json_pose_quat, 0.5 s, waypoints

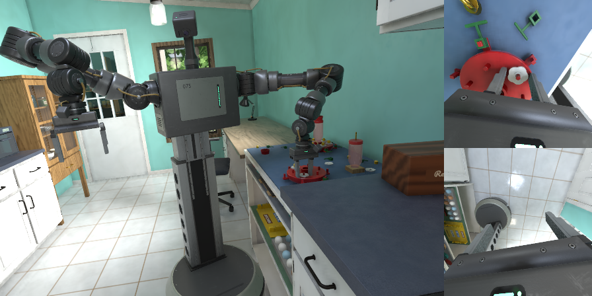R 316 -471 309, 0 0 -100, 0 -100 0, 110. L 367 339 58, 0 0 -100, -28 -96 0, 48. Base. Camera 1171 -406 481, -88 40 -25, 44 89 -10
{"right": {"position": [0.316, -0.471, 0.309], "rotation": [0.000, -1.000, 0.000, 0.000], "gripper": 0.110}, "left": {"position": [0.367, 0.339, 0.058], "rotation": [0.001, 0.990, -0.141, 0.000], "gripper": 0.048}, "base": [0.000, 0.000, 0.000]}

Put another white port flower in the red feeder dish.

{"left": {"position": [0.395, 0.371, 0.096], "rotation": [0.001, 0.996, -0.087, 0.000], "gripper": 0.052}, "base": [0.000, 0.000, 0.001]}
